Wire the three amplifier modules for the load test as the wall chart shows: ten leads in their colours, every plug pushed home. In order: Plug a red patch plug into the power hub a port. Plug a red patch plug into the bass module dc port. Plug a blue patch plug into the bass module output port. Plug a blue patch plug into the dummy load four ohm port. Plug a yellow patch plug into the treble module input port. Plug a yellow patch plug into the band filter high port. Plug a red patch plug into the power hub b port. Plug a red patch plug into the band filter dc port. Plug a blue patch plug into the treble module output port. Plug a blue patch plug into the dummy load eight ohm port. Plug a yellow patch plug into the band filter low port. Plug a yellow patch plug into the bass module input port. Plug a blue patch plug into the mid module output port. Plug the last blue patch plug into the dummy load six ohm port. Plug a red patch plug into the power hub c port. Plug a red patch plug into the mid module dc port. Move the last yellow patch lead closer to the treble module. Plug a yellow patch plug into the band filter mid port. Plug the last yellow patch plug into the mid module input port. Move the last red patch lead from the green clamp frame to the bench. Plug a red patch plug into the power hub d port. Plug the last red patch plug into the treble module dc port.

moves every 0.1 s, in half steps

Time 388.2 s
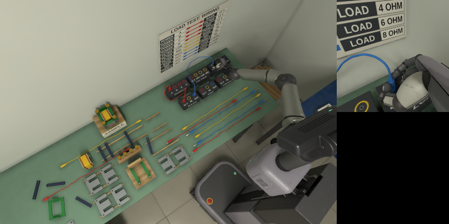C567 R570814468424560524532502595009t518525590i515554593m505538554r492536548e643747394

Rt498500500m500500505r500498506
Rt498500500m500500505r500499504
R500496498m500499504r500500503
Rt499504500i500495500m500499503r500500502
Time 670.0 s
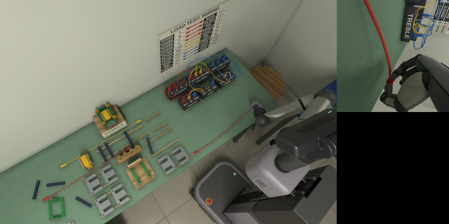C567 R636823399559569541445498583003t515526590i516546592m506537554r491536548e684748373

R466486526500504508500t501508497i502493495m500501499
R445476547498506514500i502492495
R427466559498508518500t501509496i501491495r500500499
R413452561496512526500
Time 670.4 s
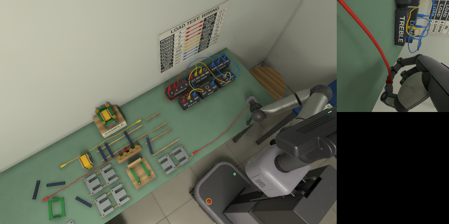C567 R628819406555574539448494585002t514527590i520545592m506538553r491536547e679745378

R403436557496514534500e456470535
R399426545495518542500
R398420531495518546500
R402422519495520550500
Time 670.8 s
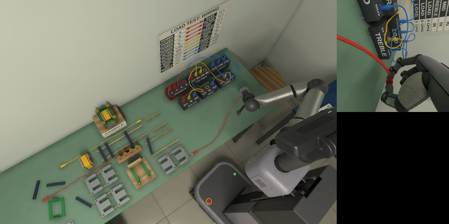C567 R614811412544584532457488589002t513527590i520545592m506538553r491536547e672740383

R404426513495520550500
R404436507495520550500t503509496i497491494r500501500
R404442505495520550500
R400454507495520550500t504511496i498489493
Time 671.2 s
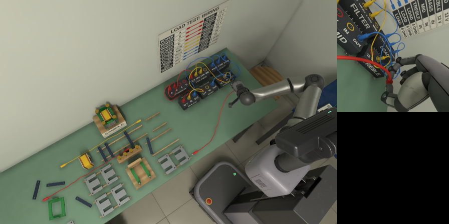C567 R597799414520595525473481594002t514527590i520545592m506538553r491537547e666735386

R396462511495520550500t504512494i498488491
R390472515493520550500t504514493i499486490
R384480522493520550500t503516491i502485489
R378486528495520550500t502518490i503484488
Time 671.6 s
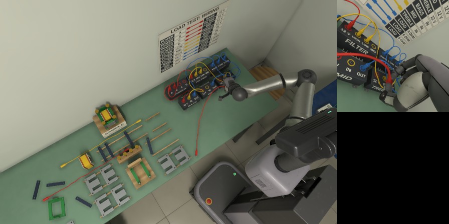C567 R579795416497598520489479597003t516527591i516545592m506538553r491537547e656731389

R374492532495520550500t502519489e414500521
R372494534495520550500e410508517
R370496536495520550500e412518515
R370496538495520550500
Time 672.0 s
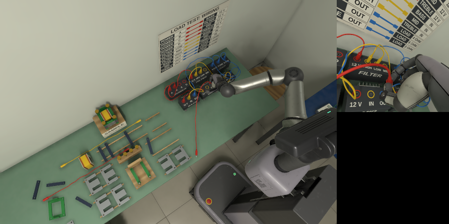C567 R561795421476595519503481598002t516527591i516545592m506538553r491537547e642731392

R370496538495520550500
R370496538495520550500
R370496538495520552500
R370500538495520552500
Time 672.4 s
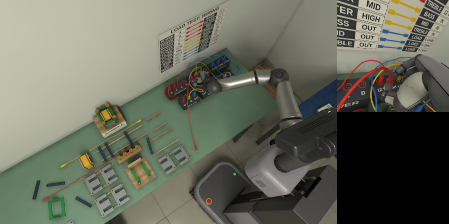C567 R540794427454587519518488598002t516527591i516545592m506538553r491537547e627734393

R372510536495520550500
R390532531497518542500
R414556523498514532500
R446568515500508522500
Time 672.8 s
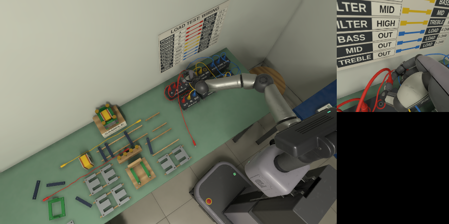C567 R520799433436573522530498595002t516528590i516545592m506538553r491537547e613742390

R472568506
R490558502
R498548498t501515492i503485490
R502530498t501511495i502489493m500500499
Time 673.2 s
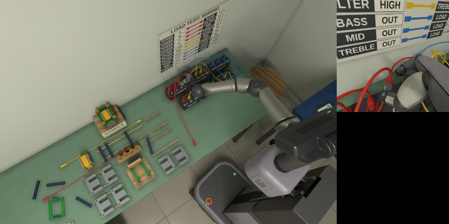C567 R518808434433571523532499595002t516528590i516545592m506538553r491537547e608748387

Rt501508497i502491495
hold
Ri502492495
Rt501509496
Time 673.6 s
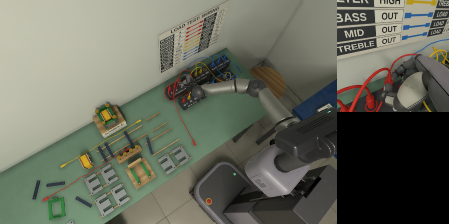C567 R518809434433571523531499595002t516527591i517545592m506538552r491537547e607749387

hold
hold
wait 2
R502496496500502500500
hold
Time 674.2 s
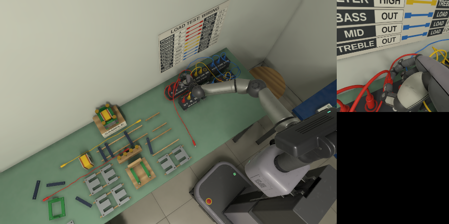C567 R518809434433571523532499595002t515527591i518545592m506538552r491537547e607749387

hold
hold
hold
R500500498494500500500e502508502
R500500498486500500500
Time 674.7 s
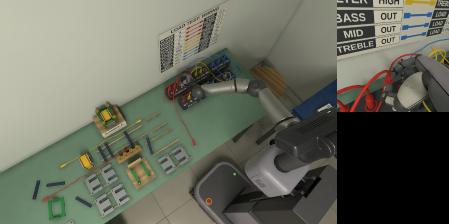C567 R518809433433571523532499595002t515527591i518545592m506538552r491537547e607749387

R500502498480500498500
R500500498478500500500t502509496i499491494
R500500498478500500500
R500500498482500500500
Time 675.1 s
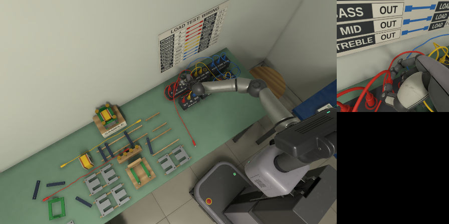C567 R518810433434573515532509594002t515527591i519545592m506538552r491537547e608750388

R500498498488498500500
hold
hold
hold
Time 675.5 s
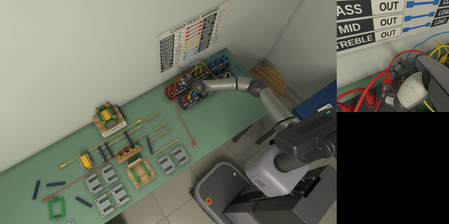C567 R518810433434574511532514594002t515527591i519545592m506538552r491537547e608749388

R500498496
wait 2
R500500496502500498500
R502502496506500496500
R502504496
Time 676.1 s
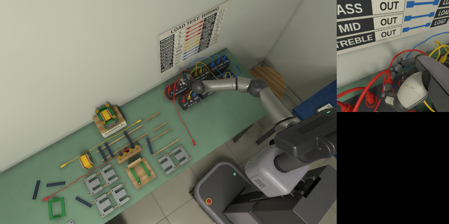C567 R518810433434574511532513594002t515527591i519545592m506538552r491537547e608749388

R500508498504500496500
R500512498t503509496i499490494
R500514498
R500514496
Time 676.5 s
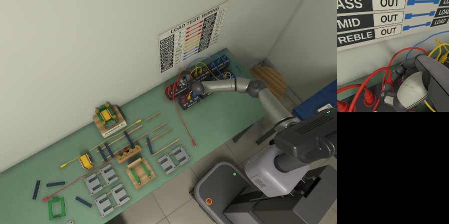C567 R519812433435575513532511594003t517526591i516545592m506538552r491537547e607750387

R498514494i502492495
R498514494t498512494i502489493
Rt498514493i501487492
Rt498515493i499487492
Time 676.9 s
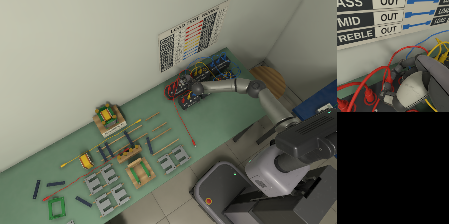C567 R518813433435575513532511594003t518527591i517545592m506538552r491537547e607751387

Rt499517492i501485490
Rt499518490i503483488
Rt500519489
hold
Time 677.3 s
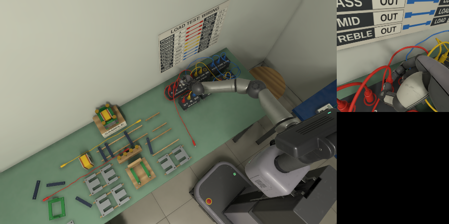C567 R519813433435575513532511594003t518527590i516546592m506538552r491537547e607751387

hold
R498500496
R498492496
R498484498
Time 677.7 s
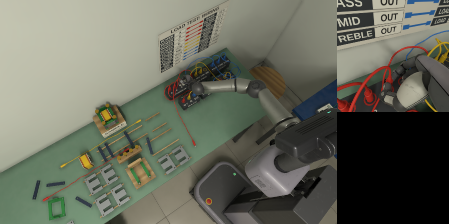C567 R519813433435575513532511594002t517527591i516546592m506538552r491537547e607750387

R498478498
R500478498t500517490i504483488
Rt499513494i503487492
Rt499510495i502490494
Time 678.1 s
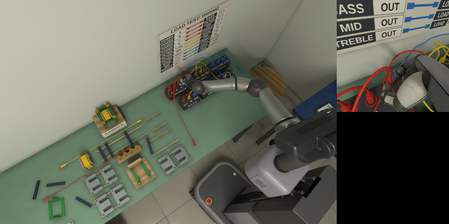C567 R518810433435575513532511594003t516527591i515546593m506538552r491537547e607749387

hold
hold
hold
R500496498508500502500
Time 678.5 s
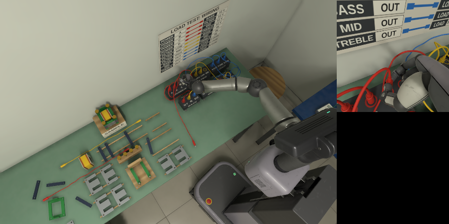C567 R518810433435575513532511594003t516527591i515546593m506538552r491537547e608749387

R500498498516500504500
R500500498522500504500
R500502498522500504500
R500504496
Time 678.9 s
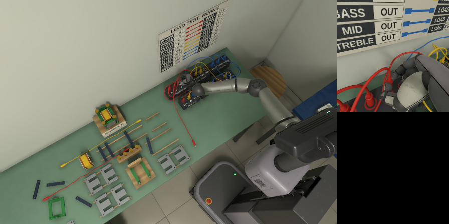C567 R518810433434572520532502595003t516527591i515546593m506538552r491537547e608749387

R500506498
R500510496
R500512498
R498514496
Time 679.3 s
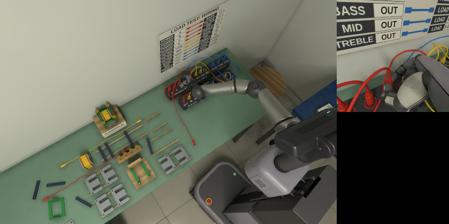C567 R518812433434571522532500595003t516527591i515546593m506538552r491537547e607751387

R498514496
R498510496
Ri502489493
R500508496500500500500t501512495i503487492
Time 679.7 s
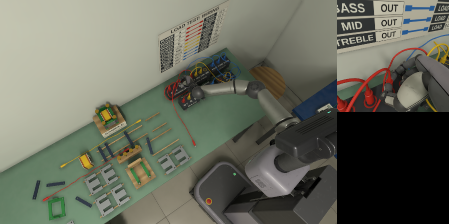C567 R518813433433571522532500595003t516527591i516546593m506538552r491537547e606752387

Rt501514493i503486490
Rt501516492i503484489
Rt501517491i504483488
Rt501519489i504481486
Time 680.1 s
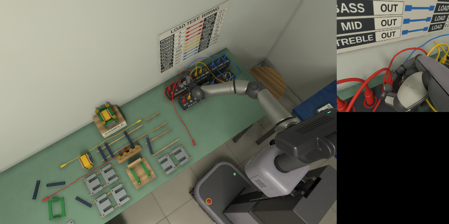C567 R518813433433571523532500595003t516527591i515546593m506538552r491537547e606752387

R496510494
R496514494i504481485
R498516494
R500518494
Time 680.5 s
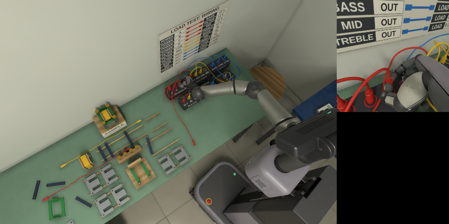C567 R518813433433571523532500595003t516527590i516546593m506538552r491537547e606752386

R502520496
R500522498
R498522498
R494522498
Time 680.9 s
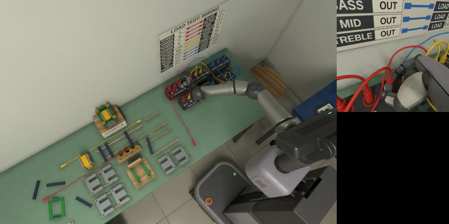C567 R519814433433571523532500595002t516527590i516546593m506538552r491537547e606753386

hold
R496520494
R496516494
hold
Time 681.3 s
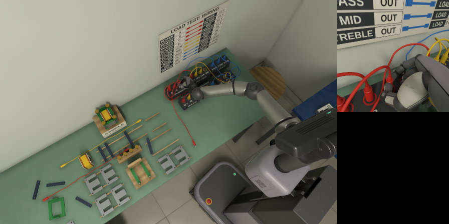C567 R518815433433571523532500595002t516527590i516546593m506538552r491537547e606753386

hold
R498502494i504481486m500500501
R498496494t500515493i502487490m500499503r500499502
R498494494t499505497i500498496m500499505r500498505
Rt499499500i499507499m499499508r500499506
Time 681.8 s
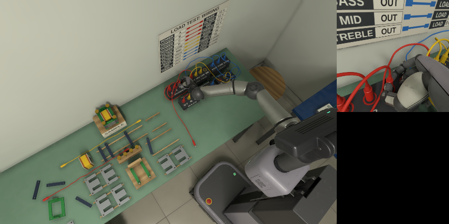C567 R518815433433571522532500595002t516528591i516546593m506537554r491536548e606753386

R498492496t499497500i499507499m499499507r500498506
R502488496t499496501i499507500m500500502r500499504
R514480494i499503500m500500502
R528468490t500499500
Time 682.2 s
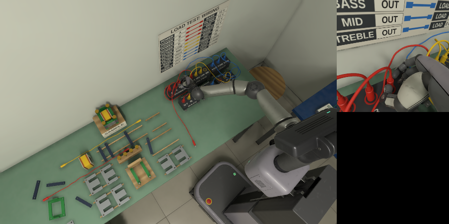C567 R518814433433571522532500595009t514525591i514555592m505536561r491534555e606752387

R532446488i500499500
R528424488e546456519
R520398484500496498500e548446519
R514384476500488498500t500499500i500501500
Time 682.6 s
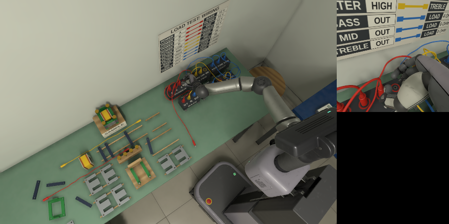C567 R523804431433571522532500595008t514524590i515554592m505536562r491534555e613745390

R511400460500474496500
R511426446500462496500t500499500
R513460434500454494500
R511482430500450494500
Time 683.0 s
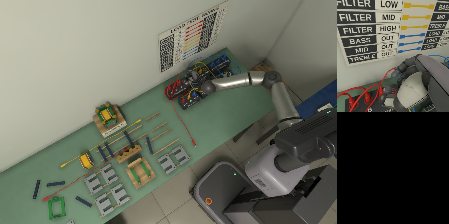C567 R524792425432573513519500598010t514524590i515555592m505536562r491534555e622738392

R511494428500448494500
R511498426500448494500
R511502426500446494500
R509502426502446494500e538492501
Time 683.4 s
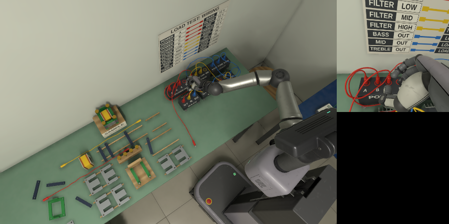C567 R526791414434575495492499600010t514523590i515555592m505536562r491534555e630735393

R509506426502446494500e536498502
R509506428502448494500e526492500
R509508428502448496500e524492500
R507510428502448496500
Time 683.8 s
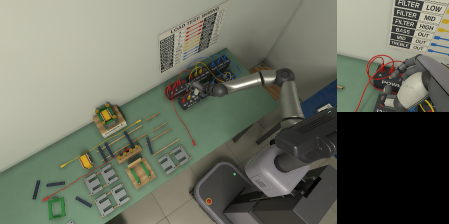C567 R528792401441577476460499592010t514523590i515555592m505536562r491534555e634734393

R507514428502448496500
R507516430504448496500
R507518430504448496500
R507520430504448496500
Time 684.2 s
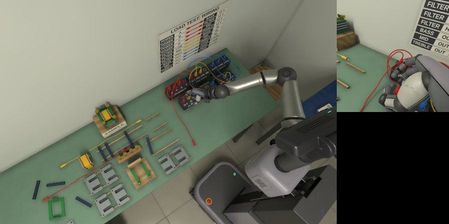C567 R530795390452579462437499577010t514523590i515555592m505536562r491534555e635731393

R507522430504448496500
R507524430506448496500
R507528432506448496500
R507530434506448496500
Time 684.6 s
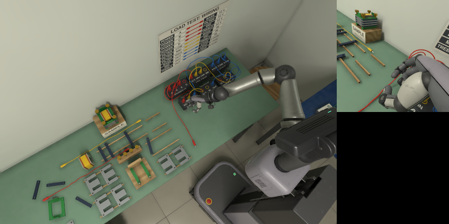C567 R532799379466581453418498557010t514523590i515555592m505536562r491534555e629725391

R507532436506448496500
R507534436506448498500
R507538438506448498500
R505540438506448498500e426490475
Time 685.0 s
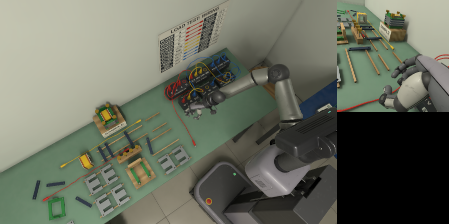C567 R533804369481583448405498531010t514523590i515555592m505536562r491534555e619719388

R505542440506448498500
R503544440506448500500
R503546442506448500500
R505550444506448500500
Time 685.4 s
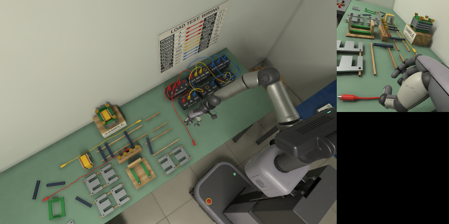C567 R535811360496585447400498504010t514523590i515555592m505536562r491534555e608720384

R505552446506448500500
R505554448506448502500
R503550454506452502500
R503546460506458502500
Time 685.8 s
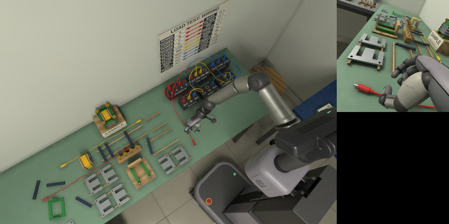C567 R536819352510587451403497476010t514523590i515555592m505536562r491534555e599725381

R502530474504472502500
R502516484
hold
R500500496500498500500
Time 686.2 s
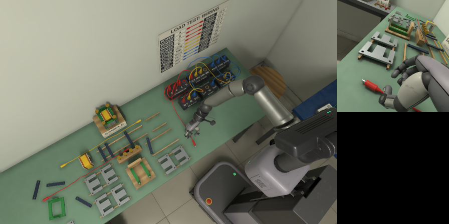C567 R536823349515588454407497464010t514523590i515555592m505536562r491534555e595728379

R500500498
hold
R500502496
R504510488
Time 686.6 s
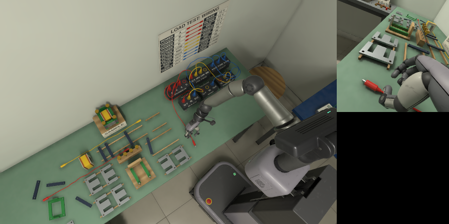C567 R536824349515587454407497464010t514523590i515555592m505536562r491534555e595728379

R508520478
R512528472
R512534470
R510534474
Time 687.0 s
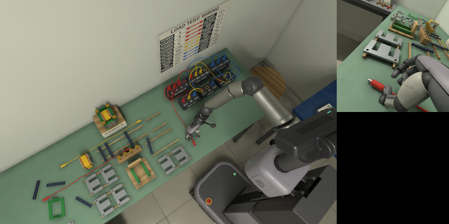C567 R538827346515587454407497464010t514523590i515555592m505536562r491534555e595731380

R508534480
R504528488
R502524494
R500520496
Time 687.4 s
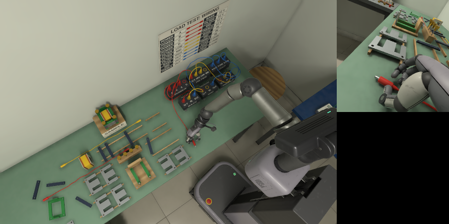C567 R539832344515587454407497464010t514523590i515555592m505536562r491534555e595735380

R500516498
R500512498
R500508498
hold
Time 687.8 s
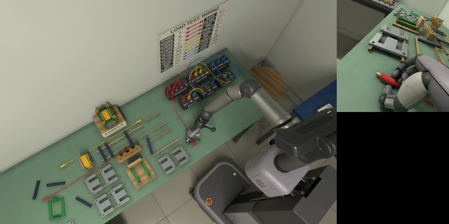C567 R539834344515587454407497464010t515523590i515555592m505536562r491534555e594737380

hold
Rt500504501i501496500
Ri501495500
Ri500495500
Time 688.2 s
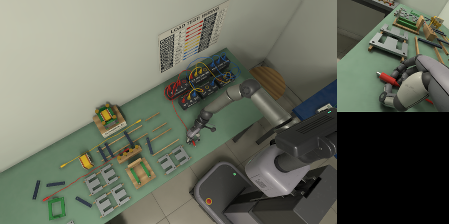C567 R539835344515587454407497464005t515526590i515552592m505536562r491534555e594738380

Rt499503500i500495500
Ri500495500
Ri501495500
Rt499500500i500497499
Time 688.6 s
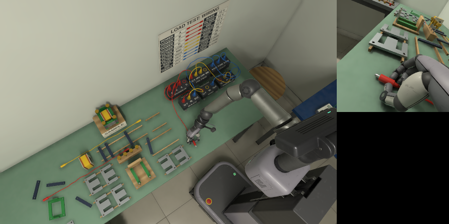C567 R539834344515587454407497464002t515527590i516548592m505536562r491534555e594738380

Rt500504498i501495497m500500498r500500498
Rt500508496i501492494m500500497
Ri502492495r500500497
R500500498t500509496i502491495m500500497
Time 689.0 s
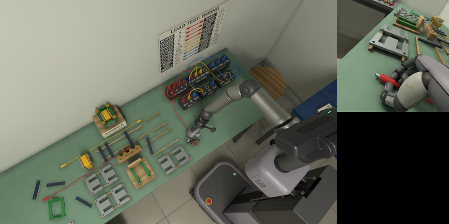C567 R539835344515587454407497464001t516528589i516547591m505536559r491534553e594738380

R500494498r500500498
R500484500m500500497r500500498
R500468506t500508497i499492496r500500498
R502454512t500505499i498495498m500500497r500500498
